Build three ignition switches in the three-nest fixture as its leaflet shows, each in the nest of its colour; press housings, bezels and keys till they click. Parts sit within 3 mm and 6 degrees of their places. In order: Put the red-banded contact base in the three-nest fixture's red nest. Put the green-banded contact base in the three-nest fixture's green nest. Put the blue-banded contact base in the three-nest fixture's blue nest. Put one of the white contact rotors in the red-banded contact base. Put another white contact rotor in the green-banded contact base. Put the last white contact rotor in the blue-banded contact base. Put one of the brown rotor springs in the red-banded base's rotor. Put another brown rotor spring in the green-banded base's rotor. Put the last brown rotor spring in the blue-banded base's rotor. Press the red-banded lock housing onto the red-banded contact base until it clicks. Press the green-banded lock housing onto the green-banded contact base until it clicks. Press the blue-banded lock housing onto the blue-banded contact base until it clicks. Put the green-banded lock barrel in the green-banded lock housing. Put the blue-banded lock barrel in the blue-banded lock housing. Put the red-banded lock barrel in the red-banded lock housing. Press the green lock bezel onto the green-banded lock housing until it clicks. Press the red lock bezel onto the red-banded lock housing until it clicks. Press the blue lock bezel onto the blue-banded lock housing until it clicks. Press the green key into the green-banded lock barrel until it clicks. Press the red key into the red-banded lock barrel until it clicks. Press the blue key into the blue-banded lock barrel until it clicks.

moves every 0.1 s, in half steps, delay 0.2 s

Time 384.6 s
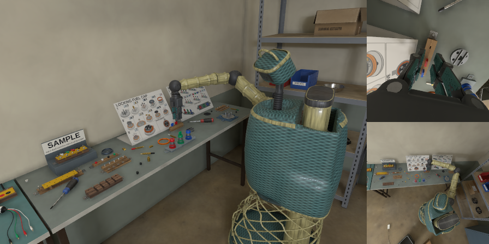C523 R479660664500600500572500431024e591604706

hold
R500510500
R500520500
R500526500
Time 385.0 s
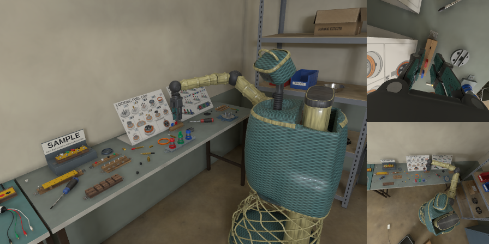C523 R479661664500600500572500431024e591604706

R500524500
R501520498
R501514498
hold
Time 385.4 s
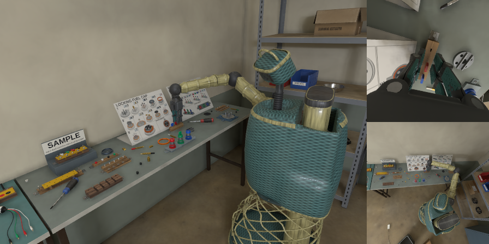C523 R479666664500600500572500431024e590606706

hold
hold
R500500500500500500476
hold
hold
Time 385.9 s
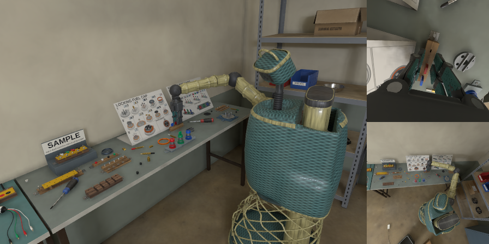C523 R479667664500600500572500431024e590607707

hold
hold
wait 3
R498480499
R500460497
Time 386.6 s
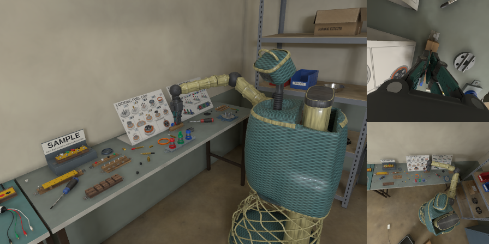C523 R479667664500600500572500431004e590607707

R498434489e499478492
R499420474
R497426443
R496440415
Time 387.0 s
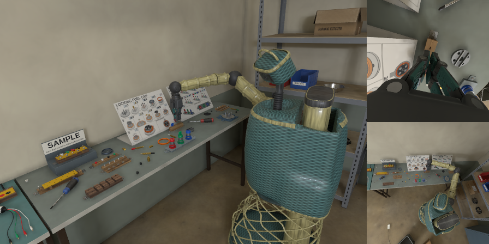C523 R479657662500600500572500431004e590602705

R495460399
R497476393
R496488390e455480467
R495492389e452482464
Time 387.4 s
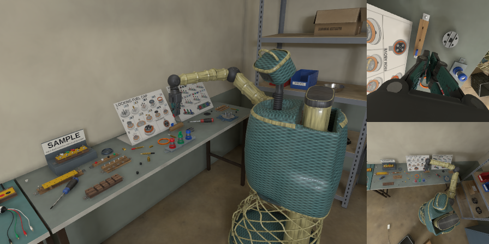C523 R478646646500600500572500431004e585595699

R495498389e451482462
R496498390e449482458
R498502392
R497504393
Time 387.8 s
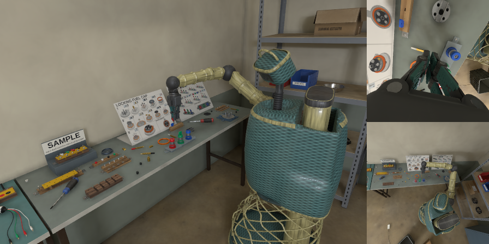C523 R477644619500600501572500431004e572589689

R496508400
R497512413
R496516438
R498516462
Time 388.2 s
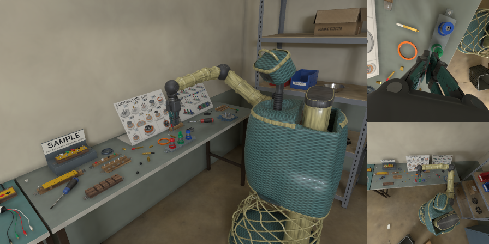C523 R477645599500600501572500431004e563586680

R500516480
R500514490
R500508497
hold
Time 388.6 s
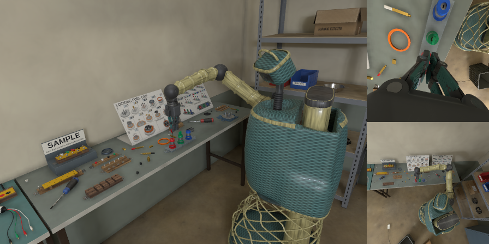C523 R476649588500600500572500431004e558586675

hold
hold
hold
R498502496
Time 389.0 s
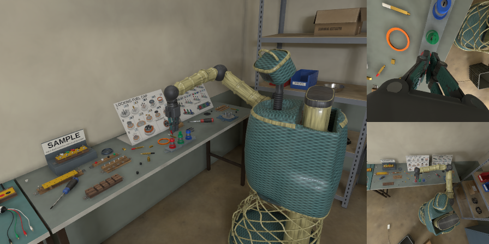C523 R476649588500600500572500431004e558586675

R495504494
R493506492500498500500
R494506495
R497508498
R498510499
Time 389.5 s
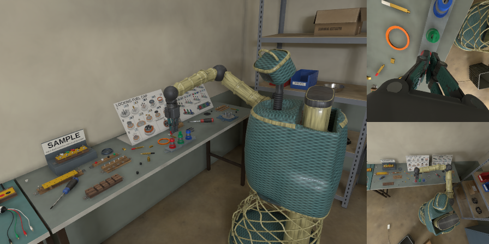C523 R475651587500600500573500432004e556586674

R498510499
R500510500
R501510498
R501510498
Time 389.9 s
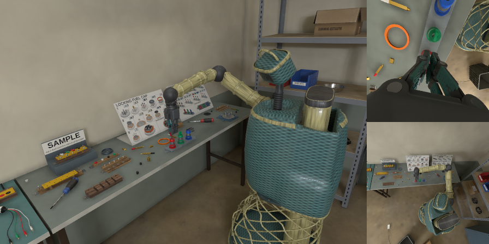C523 R474652587500600500573500432004e556587674

R500512500
R500512500
R500512500
R500512500
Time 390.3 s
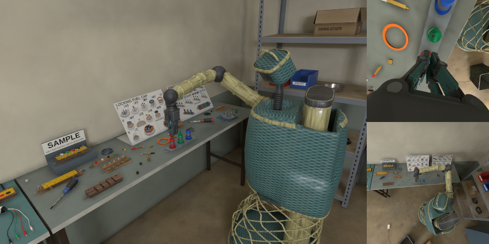C523 R475655587500600500573500432004e555588675

R500512500
R500512500
R500514500
R500516500
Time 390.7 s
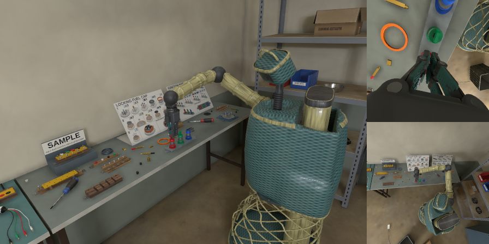C523 R475657587500600500573500432004e555589675

R500516500
R500512500e493512502
R500514500
R497500500500500500500
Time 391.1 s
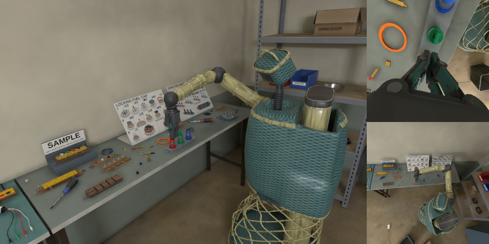C523 R475659587499600500573500432004e555590676

R500500500501500498500
R500502500
hold
hold
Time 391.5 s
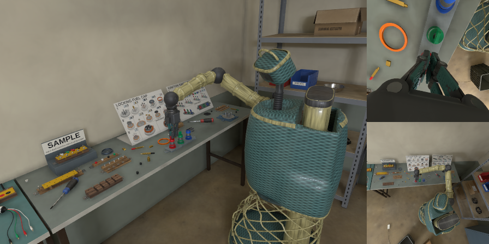C523 R475659587499600500573500432004e554590676

hold
R500500500500500500500
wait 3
R500500500500500500514
hold
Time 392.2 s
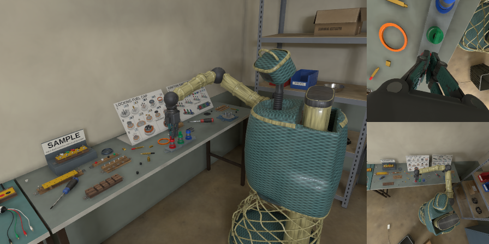C523 R475659587499600500573500432004e555590676

hold
hold
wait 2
R500486500501500498504
R500470503
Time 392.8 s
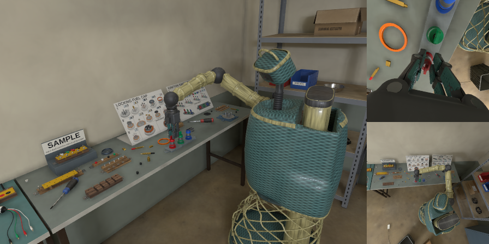C523 R475659587499600500573500432020e555590676

R499458522
R499456549
R497468578
R496482594
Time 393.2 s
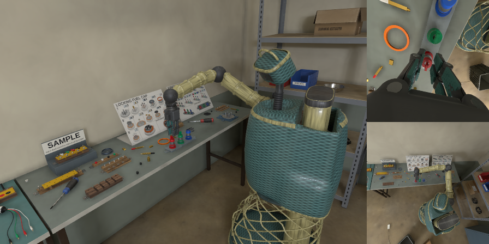C523 R474653589500600500573500432024e556588676

R495492601
R498498600
R496500599
R495500601e537522537
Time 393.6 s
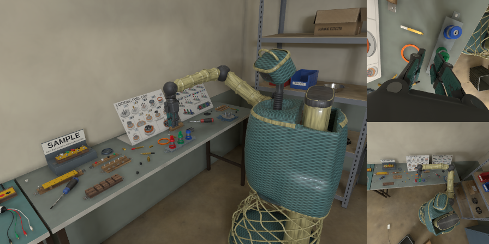C523 R474648608500600500573500432024e566589685

R495502601503502500500e535522533
R497506602
R498512598
R497520595
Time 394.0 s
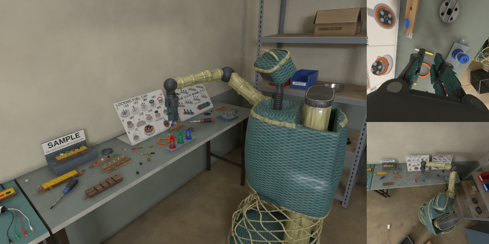C523 R473648634500600500572500431024e577595695

R496528579
R499534559
R500536534
R501532516
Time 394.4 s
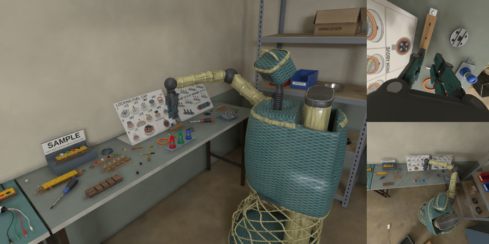C523 R472653652500600500572500431024e581599699

R500522503
R498514499
hold
hold
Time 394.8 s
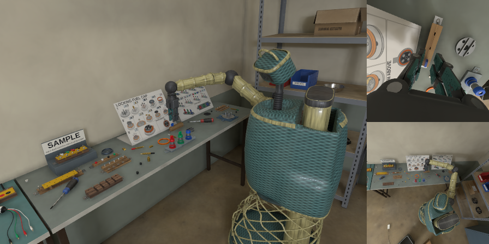C523 R472660657500600500572500431024e583602701

hold
R501510498
R501522498
R502528501
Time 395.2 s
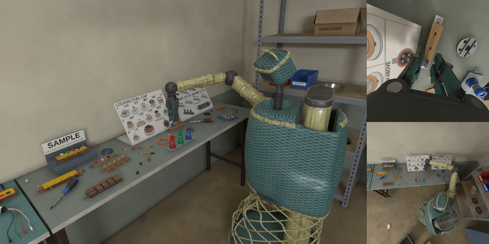C523 R472660657500600501572500431024e582602702

R502524501
R501518498
R500514497
hold
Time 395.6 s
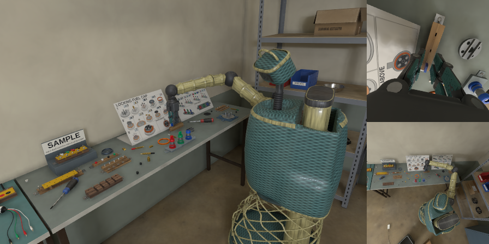C523 R472666657500600501572500431024e582605702

hold
hold
R500500500500502500476
R500500500
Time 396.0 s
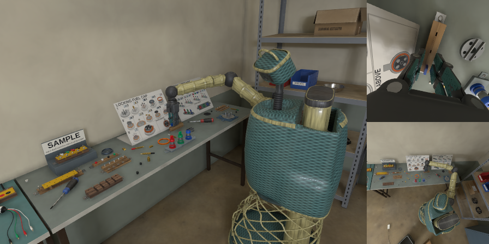C523 R472667657500600501572500431024e582605702

hold
hold
hold
hold
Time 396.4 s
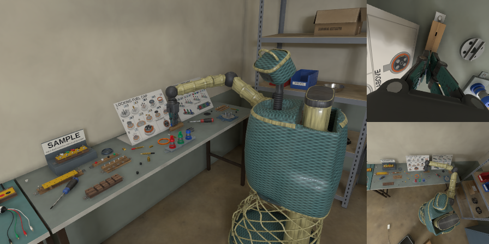C523 R472668657501600500572500430004e582605702

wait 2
R500482500e500500500
R501460498
R506436492
R513418479501500498500
R529424457
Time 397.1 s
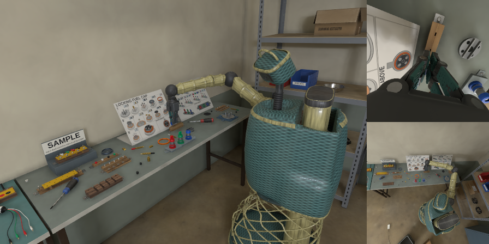C523 R472664657500600500572500430004e583604702

R546440434
R556462420
R562480412e514482498
R562494409498498499500
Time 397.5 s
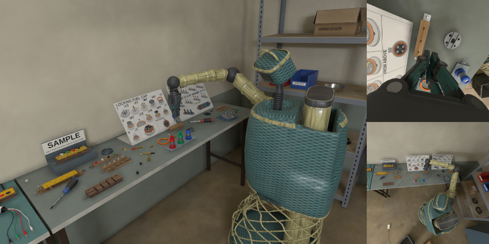C523 R479648648500600501572501430004e586595700

R562502412
R558506418
R551510428
R538514446
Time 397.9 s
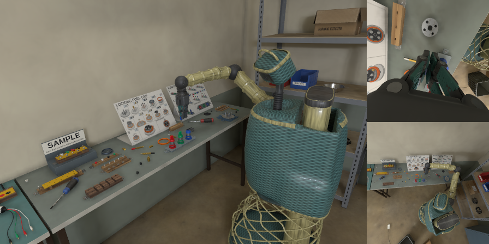C523 R494645626500600502572501431004e588589698

R526516465
R514514481
R506514492
R501510496
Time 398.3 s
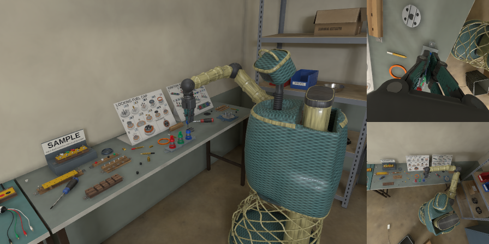C523 R502648616500600501572501431004e588588698

hold
hold
hold
R498500499
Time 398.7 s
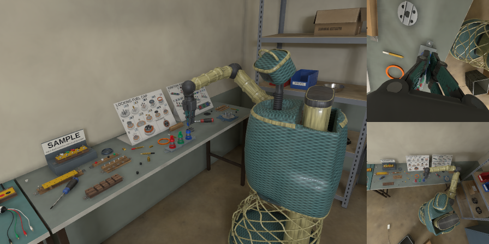C523 R502650615501600501572500431004e588589698

R496502495500502500500
R495506494
R495508494500502500500
R495508496e492508501
R497508498
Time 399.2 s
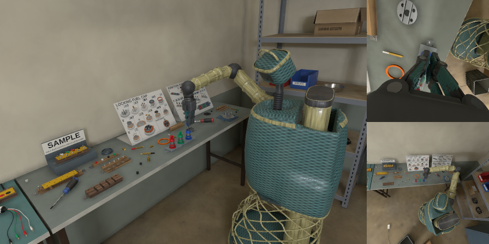C523 R501651614501600501572500430004e586589697

R500510500
R501510498
R501510498
R500510500
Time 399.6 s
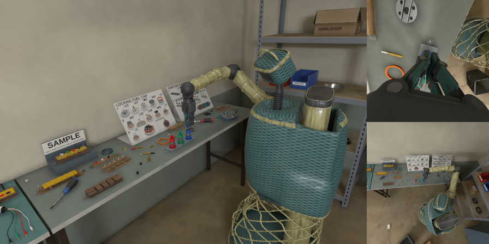C523 R501653614501600501571500430004e585590697

R500510500
R500510500
R500510500
R500512500
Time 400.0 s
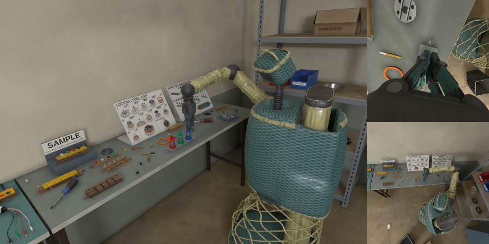C523 R501655614501600501571500430004e585591698

R500514500
R500512500
R500512500
R500514500
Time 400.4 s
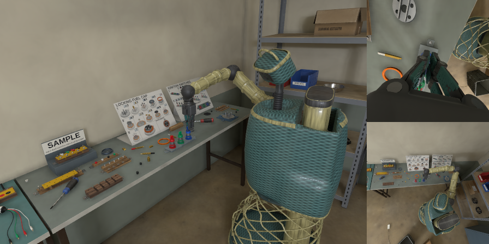C523 R501657614500600501571500430004e585592698

R500518500
R501516498
R500500500500500500500
hold
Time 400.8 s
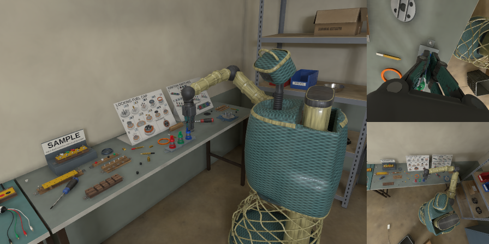C523 R501659614500600500571500430004e585592698

hold
hold
hold
hold
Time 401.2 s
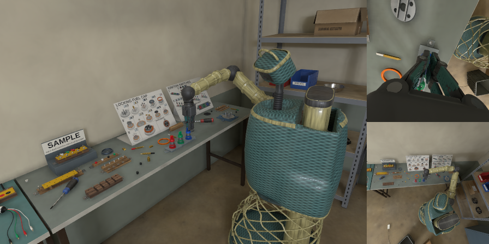C523 R501659614500600500571500430004e585592698

R501502498501500498514
hold
hold
R500498500
hold
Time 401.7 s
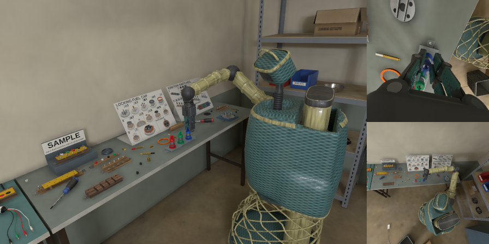C523 R501659614501600501571500430020e584592698

hold
R501484498
R501466498
R501442498
R502426497
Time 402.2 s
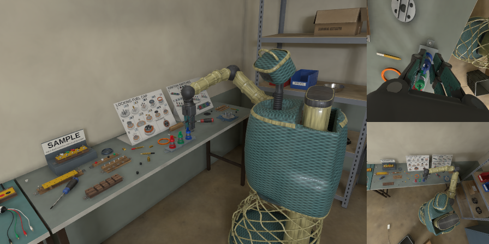C523 R501655614501600501571500430020e585591698

R508414489
R519412477e513462485
R532428467e513466485
R540446460e513468485
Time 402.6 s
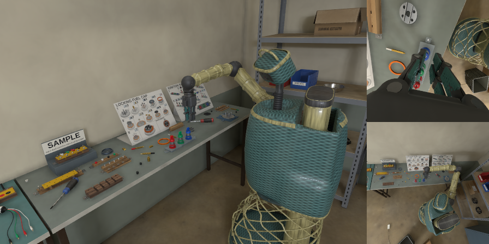C523 R503637612501600501571500430020e588582695

R537468463e508476489
R527484473e505484494
R513496485e501494496
hold
